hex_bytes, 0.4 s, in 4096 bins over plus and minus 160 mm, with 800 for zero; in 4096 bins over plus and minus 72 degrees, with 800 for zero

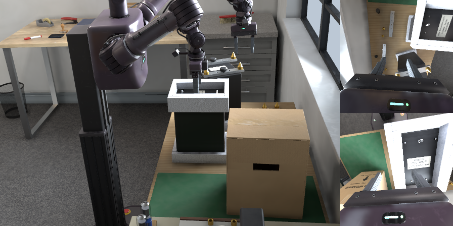R 70 708 1635, 0 100 1, 17 -1 98, 85. L 297 627 1820, 4 100 -5, -99 5 14, 58. Base. Camera 1790, -3 45 89, 100 7 0

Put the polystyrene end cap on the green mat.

8058438778128027D03938057FF7FF800800800780800800800
